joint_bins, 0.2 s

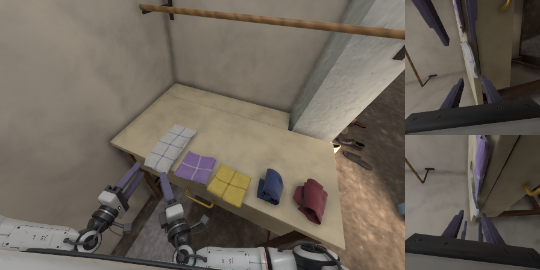R joints 22 3 -97 81 -67 -61 20, 384 181 804, 86 50 -12, -18 7 -98, 52. L joints 39 62 -117 103 -73 -72 50, 423 296 791, 97 -17 -16, -16 6 -99, 52. Torso joints 388. Base. Head 6 49. Camera 148 8 1355, 66 7 -75, 10 -100 0

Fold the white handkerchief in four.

128 121 122 106 108 123 138 104 115 109 131 97 113 106 148 104 128 128 128 128 128 128
